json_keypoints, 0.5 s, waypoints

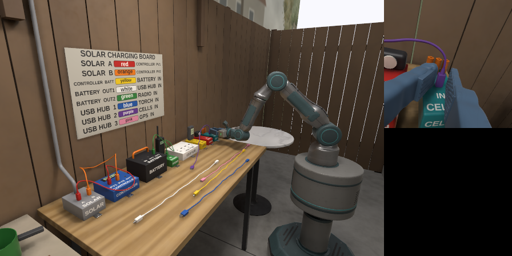R 694 172 78, 99 -14 -9, -14 -99 2, 18. Base. Camera -200 1393 513, 65 -72 -27, -74 -67 0
{"arm": {"points": [575.6, 189.2, 88.2, 696.6, 191.0, 77.6, 691.4, 153.8, 78.2]}, "base": [0.0, 0.0, 0.000]}

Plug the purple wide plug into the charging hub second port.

{"arm": {"points": [541.1, 189.4, 159.9, 654.7, 216.0, 123.5, 656.1, 169.5, 123.8]}, "base": [0.1, -0.6, 0.000]}
